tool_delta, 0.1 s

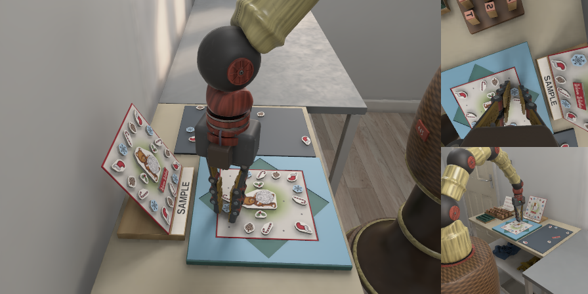R 13 454 399, 1 100 -1, -95 1 32, 19. Camera 495, 0 63 78, 100 0 0

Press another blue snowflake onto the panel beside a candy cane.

R500500506500500500510
